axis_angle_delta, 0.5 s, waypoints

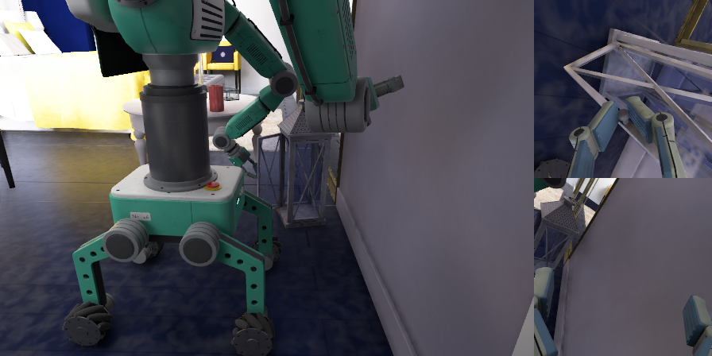R 429 -178 651, 32 95 -7, 87 -26 42, 116. L 149 509 222, 60 19 -78, 56 60 57, 11. Base. Camera 301 -839 741, -7 93 -37, 100 8 1

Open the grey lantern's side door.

right position: 0.0 0.0 0.0; rotation: 0.42 -0.91 -0.03 0.1
left position: -2.8 5.1 0.3; rotation: 0.38 0.25 -0.89 20.8; gripper: 0.6
base: 0.0 0.0 0.0
